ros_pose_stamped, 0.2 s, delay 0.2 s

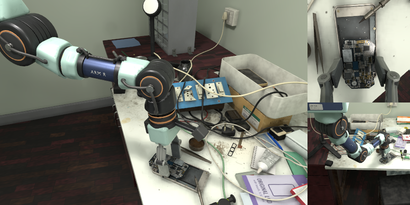R 423 -285 28, 11 -13 -99, -74 -67 0, 57. Camera 280 -648 475, 23 80 -56, 96 -29 -2
pose: {position: {x: 0.4230, y: -0.2849, z: 0.0283}, orientation: {x: 0.911, y: -0.404, z: 0.077, w: 0.036}}
gripper: {position: 0.0571}

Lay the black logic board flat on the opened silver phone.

pose: {position: {x: 0.4423, y: -0.3056, z: 0.0235}, orientation: {x: 0.913, y: -0.399, z: 0.081, w: 0.036}}
gripper: {position: 0.0560}
